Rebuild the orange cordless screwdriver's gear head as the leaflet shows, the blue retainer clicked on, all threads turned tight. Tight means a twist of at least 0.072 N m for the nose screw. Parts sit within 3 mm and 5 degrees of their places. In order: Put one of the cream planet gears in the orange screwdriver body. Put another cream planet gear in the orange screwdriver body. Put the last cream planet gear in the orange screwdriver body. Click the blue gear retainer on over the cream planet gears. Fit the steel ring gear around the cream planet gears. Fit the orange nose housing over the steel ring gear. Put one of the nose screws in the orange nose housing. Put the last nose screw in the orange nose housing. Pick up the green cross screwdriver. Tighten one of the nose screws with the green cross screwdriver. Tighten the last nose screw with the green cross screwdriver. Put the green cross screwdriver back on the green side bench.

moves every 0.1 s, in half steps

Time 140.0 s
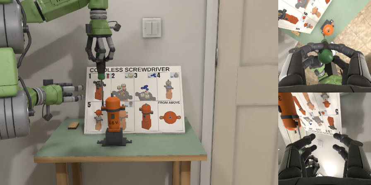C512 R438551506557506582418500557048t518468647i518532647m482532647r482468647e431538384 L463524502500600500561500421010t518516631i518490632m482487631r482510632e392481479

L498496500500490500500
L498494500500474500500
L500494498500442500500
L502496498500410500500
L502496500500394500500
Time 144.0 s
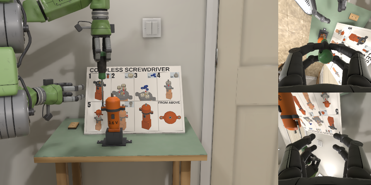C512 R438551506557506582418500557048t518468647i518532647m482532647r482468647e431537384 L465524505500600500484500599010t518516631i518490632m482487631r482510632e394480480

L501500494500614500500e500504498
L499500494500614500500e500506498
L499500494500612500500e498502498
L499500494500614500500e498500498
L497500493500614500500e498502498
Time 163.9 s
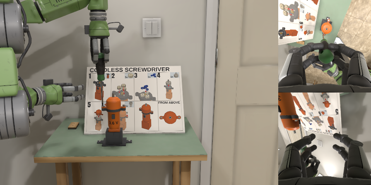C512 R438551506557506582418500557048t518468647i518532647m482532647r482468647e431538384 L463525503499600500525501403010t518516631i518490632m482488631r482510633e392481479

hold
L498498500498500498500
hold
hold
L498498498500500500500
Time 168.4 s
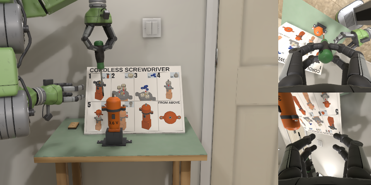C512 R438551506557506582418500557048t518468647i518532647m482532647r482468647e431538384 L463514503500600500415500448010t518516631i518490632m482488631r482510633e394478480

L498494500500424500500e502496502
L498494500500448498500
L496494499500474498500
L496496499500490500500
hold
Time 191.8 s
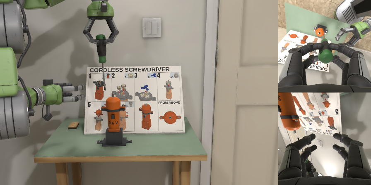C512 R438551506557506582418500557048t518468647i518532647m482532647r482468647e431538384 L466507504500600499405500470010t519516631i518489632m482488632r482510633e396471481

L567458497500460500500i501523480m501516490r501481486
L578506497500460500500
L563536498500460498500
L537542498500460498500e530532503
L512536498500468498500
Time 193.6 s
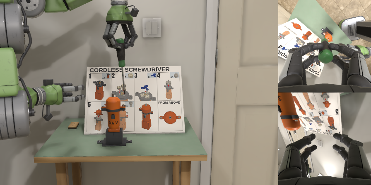C512 R438551506557506582418500557048t518468647i518532647m482532647r482468647e431538384 L482513504500600499426500433011t518516631i518489632m482488632r482510633e411473483

Li501523481m501517490r501481486
L494498499i501523481m501517489r501481485
Li501523481m501517489r501481485
Li501523481m501517489r501481485
Li501523481m501517489r501481485
Li501523481m501517489r501481485
L496502501i501523481m501517489r501481485
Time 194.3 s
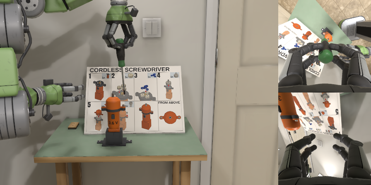C512 R438551506557506582418500557048t518468647i518532647m482532647r482468647e431538384 L482513504500600499426500433011t518516631i518489632m482488632r482510633e411474483

L493510503502500500500
L489522504i501523481m501517489r501481485
L489532504i501523482m501517489r501481486
L491532505500500500500
L493526503i501523482m501517489r501481485
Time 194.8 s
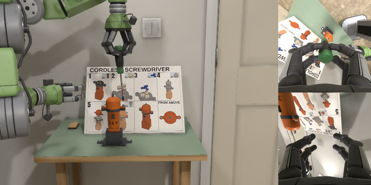C512 R438551506557506582418500557048t518468647i518532647m482532647r482468647e431538384 L480520505500600500426500433011t518516631i518489632m482488632r482510633e410479483

L496516499
L496510497
hold
L496500499
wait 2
L498500500
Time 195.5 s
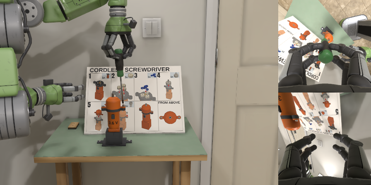C512 R438551506557506582418500557048t518468647i518532647m482532647r482468647e431538384 L480522505500600500426500433011t518516631i518489632m482488632r482510633e409481483

L500500500
L500500500
L498500500
L496502499
L496504499500508500500
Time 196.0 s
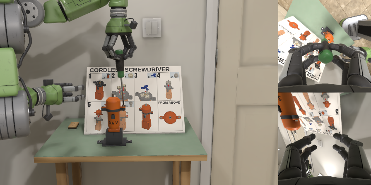C512 R438551506557506582418500557048t518468647i518532647m482532647r482468647e431538384 L481523505500600500426500433011t518516631i518489632m482488632r482510633e410482483

L498502502500544500500
L501502504500584500500t500486492i501522483m501517488r501480485
L503500507500606498500
L505502505500610500500
Re500500500 L506502503500610500500e504470503
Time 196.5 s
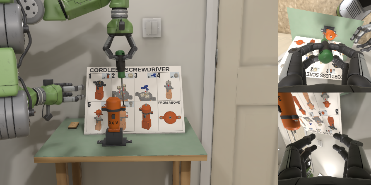C512 R438551506557506582418500557048t518468647i518532647m482532647r482468647e431538384 L482524506500600500400500497011t519516631i518489632m482489632r482510633e410478484

L506502501500610500500
L506500499500610498500e504484501
L507500497500610498500e506494499
L505500495500610500500e508496499
L503500492500610500500e506498499
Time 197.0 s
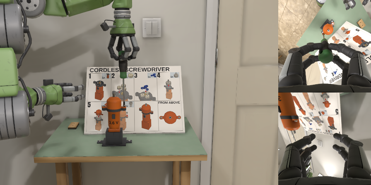C512 R438551506557506582418500557048t518468647i518532647m482532647r482468647e431538384 L484524506500600500442500582011t519516631i518489632m482489632r482510633e411473484

L503500492500608500500e503498496
L503500492500610500500e503500496
L500500490500610500500e501502496
L498500489500610498500i501522483m501517488r501480484e501504496
L496500489500610498500e497504495
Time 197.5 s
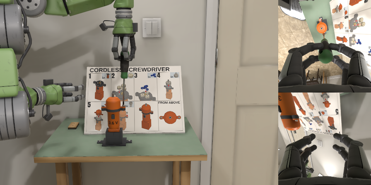C512 R438551506557506582418500557048t518468647i518532647m482532647r482468647e431538384 L485524504500600500536500593011t519516631i518489632m482489632r482510633e412473483

L496500489500608500500e497502495
L494500489500610500500e499504496
L491500490500610500500e496508497
L489502492500610500500e496508497
L489502494500610500500e494508499
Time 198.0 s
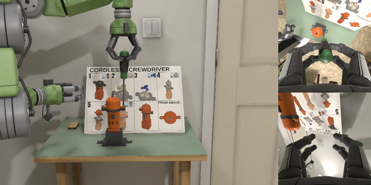C512 R438551506557506582418500557048t518468647i518532647m482532647r482468647e431538384 L484524502500600500598500521011t519516631i518489632m482489632r482510633e411474481

L487502496500608500500e494506499
L486502498500608500500e494506501
L486502502500610500500e496506501
L488502502500602500500e495504503
L491502503500566500500
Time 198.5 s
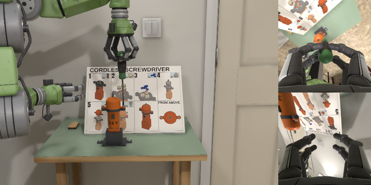C512 R438551506557506582418500557048t518468647i518532647m482532647r482468647e431537384 L482524501501600500574500432011t519516631i518489632m482489632r482510633e409476481

L494502501
L496502501500504502500
hold
Li501522484m501517488r501480484
L496500499
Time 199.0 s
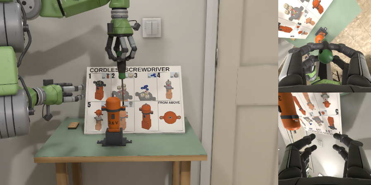C512 R438551506557506582418500557048t518468647i518532647m482532647r482468647e431537384 L482524502500600500565500424011t519516631i518489632m482489632r482510633e409475481

L496498499500488500500
L498494500500474500500
L500494498500440500500
L502494498500408500500
L504496499500392502500
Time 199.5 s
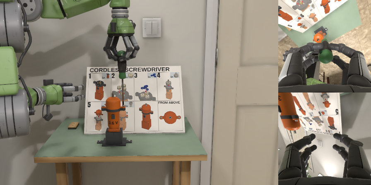C512 R438551506557506582418500557048t518468647i518532647m482532647r482468647e431537384 L483523501500600500589500455011t519516631i518489632m482489632r482510633e410477481

L506496501500390502500
L506498503500390500500
L503498505500390500500
L501498506498390500500
L501498506500390500500
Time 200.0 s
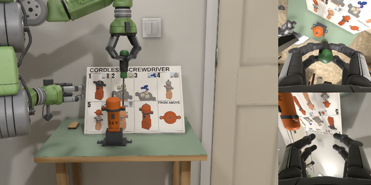C512 R438551506557506582418500557048t518468647i518532647m482532647r482468647e431537384 L485523502500600500587500549011t519516631i518489632m482489632r482510633e413480482

L499498506500390500500
L499498506500388500500
L497498508500390500500
L494498509500390500500
L493496507500390500500
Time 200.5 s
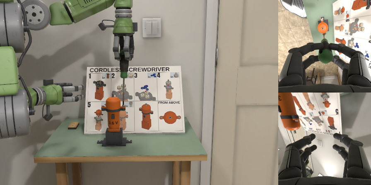C512 R438551506557506582418500557048t518468647i518532647m482532647r482468647e431537384 L485523505500600500506500600011t519516631i518489632m482489631r482510633e414484484

Re500502500 L491498507500390500500e497502506
Re500504500 L489498506500388500500t500487493i501522485m501518488r501479484e493494503
L489498504500388500500e493496503
Re500502498 L489496502500390500500e492496501
L488498500500390500500e491498503
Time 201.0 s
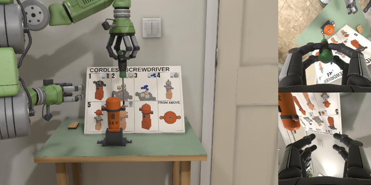C512 R438551506557506582418500557048t518468647i518532647m482532647r482468647e431538384 L483523506500600500419500559011t519516631i518489632m482489631r482510633e413484484

Re500498502 L488498500500390500500e490496500
Re500502502 L488498498500388500500e490496498
L488500496500388500500e492500497
Re500502500 L489500494500390500500e490500496
L491500492500390500500e493504495
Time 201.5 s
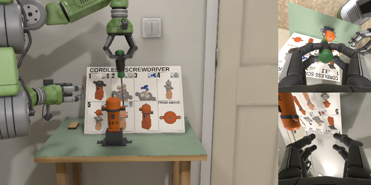C512 R438551506557506582418500557048t518468647i518532647m482532647r482468647e431538384 L481523505500600499406500465011t519516631i518489632m482489631r482510633e411483484

L493500493500396500500
L495502495500432500500i501522484m501518487r501479483
L496506499502480500500
L497506504502540500500
L499502506502584500500i501522484m501518487r501479483
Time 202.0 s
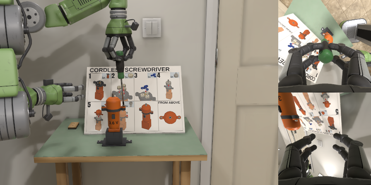C512 R438551506557506582418500557048t518468647i518532647m482532647r482468647e431538384 L481524505500600500426500433011t519516631i518489632m482489631r482510633e410485483

L501502506500604500500i501522484m501518487r501479483
L503502507500610500500i501522485m501518488r501479484
L503502505502610500500i501522485m501518488r501479484
L506500503502610500500i501522485m501517488r501479484
Re500498500 L506500501500610500500i501522485m501517488r501479484e502470500
